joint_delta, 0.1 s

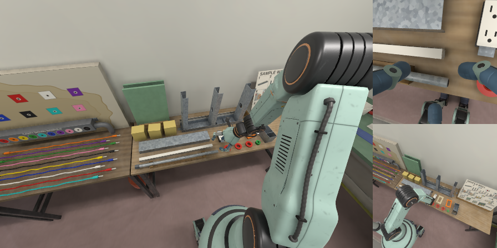R joints 25 30 128 71 28 26, 410 -80 103, 29 33 -90, -40 -81 -42, 61, tips 0 -39 146, 33 19 146, -33 19 146. Torso joints 311. Base. Head -12 50. Camera 45 195 759, 63 -13 -77, -21 -98 0

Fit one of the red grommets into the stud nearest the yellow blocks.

R636620390422716449501t500500500i501500500m499500500
